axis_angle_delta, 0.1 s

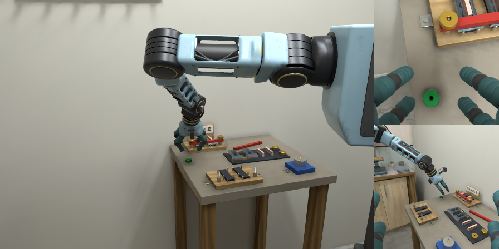R 337 -79 317, 7 100 -7, 100 -7 0, 112, tips 19 -66 131, 19 66 131, -19 66 131, -19 -66 131. L 424 513 68, 51 12 -85, 23 -97 1, 46, tips 19 31 131, 19 -31 131, -19 -31 131, -19 32 131. Base. Camera -623 359 468, 94 15 -29, 15 -99 -2

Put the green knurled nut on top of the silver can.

right position: 0.0 0.0 0.0; rotation: 0.65 -0.72 0.26 0.1
left position: 0.0 0.8 -2.7; rotation: 0.33 0.17 0.93 1.3; gripper: 4.7; thumb: 0.0 0.1 0.0; index: 0.0 0.0 0.0; middle: 0.0 0.0 0.0; ring: 0.0 -0.1 0.0
